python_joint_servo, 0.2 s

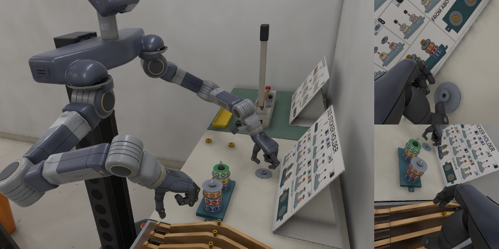R joints 91 71 -73 99 101 -84 -48, 396 -363 182, 0 0 -100, 60 80 0, 65, tips 15 7 125, 24 87 125, 6 87 125, -10 40 66, -21 39 60. L joints 36 57 -83 82 42 -56 23, 576 89 34, 0 0 -100, -91 42 0, 23, tips 16 -20 107, 17 -73 108, 6 -44 74, -10 -40 66, -22 -39 60. Torso joints 590. Base. Camera 637 -874 697, -32 83 -45, 94 34 -5
right.servo_j([1.586, 1.240, -1.270, 1.726, 1.760, -1.471, -0.834])
right.gripper.move(0.065)
right.move_thumb(0.015, 0.007, 0.125)
right.move_index(0.024, 0.087, 0.125)
right.move_middle(0.006, 0.087, 0.125)
right.move_ring(-0.010, 0.040, 0.066)
right.move_little(-0.021, 0.039, 0.060)
left.servo_j([0.620, 0.987, -1.447, 1.430, 0.736, -0.985, 0.404])
left.gripper.move(0.023)
left.move_thumb(0.016, -0.020, 0.107)
left.move_index(0.017, -0.073, 0.108)
left.move_middle(0.006, -0.044, 0.074)
left.move_ring(-0.010, -0.040, 0.066)
left.move_little(-0.022, -0.039, 0.060)
torso.move(0.590)
base.move(0.000, 0.000, 0.000)

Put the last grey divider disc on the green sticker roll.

right.move_index(0.024, 0.086, 0.125)
right.move_ring(-0.010, 0.040, 0.065)
left.servo_j([0.619, 0.950, -1.461, 1.386, 0.712, -0.936, 0.386])
left.move_little(-0.021, -0.039, 0.060)
